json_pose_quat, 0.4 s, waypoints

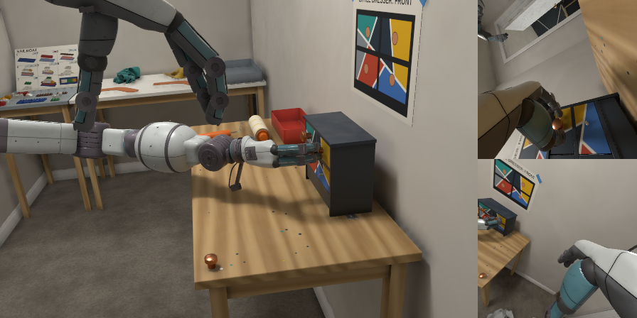R 687 -249 414, 0 0 -100, 100 0 0, 119, tips 21 -14 152, 30 130 154, 6 130 155. L 996 216 153, 100 1 1, -1 94 -35, 29, tips 22 -34 153, 34 -83 154, 9 -83 154. Base. Camera 749 -716 536, 7 92 -38, 99 -10 -7
{"right": {"position": [0.687, -0.249, 0.414], "rotation": [0.000, -0.707, -0.707, 0.000], "gripper": 0.119, "thumb": [0.021, -0.014, 0.152], "index": [0.030, 0.130, 0.154], "middle": [0.006, 0.130, 0.155]}, "left": {"position": [0.996, 0.216, 0.153], "rotation": [0.699, -0.127, 0.694, -0.121], "gripper": 0.029, "thumb": [0.022, -0.034, 0.153], "index": [0.034, -0.083, 0.154], "middle": [0.009, -0.083, 0.154]}, "base": [0.000, 0.000, 0.000]}

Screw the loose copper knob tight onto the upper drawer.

{"left": {"rotation": [0.698, -0.125, 0.695, -0.118], "gripper": 0.018, "thumb": [0.022, -0.038, 0.153], "index": [0.034, -0.078, 0.155], "middle": [0.009, -0.076, 0.155]}}
